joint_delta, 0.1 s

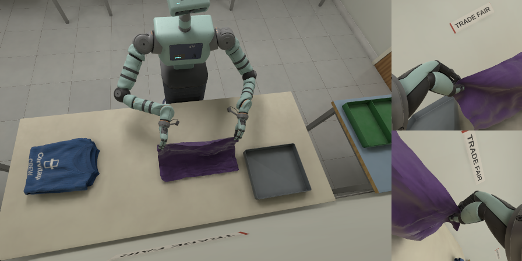R joints 49 42 -51 106 14 -99 94, 600 -201 173, 57 -38 -73, 79 0 61, 0, tips 14 35 105, 17 43 105, 3 38 104. L joints 25 41 -16 105 33 -37 51, 599 223 174, 57 -37 -73, -79 0 -62, 0, tips 13 -34 104, 18 -46 105, 4 -39 104. Torso joints 265. Base. Camera 955 -130 1202, -39 12 -92, 15 99 6

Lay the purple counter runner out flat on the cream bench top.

R495500497502490500505500t501522491i499486493m501495497 L493498501505496502500500t502483493i499510496m501504497 B500500500
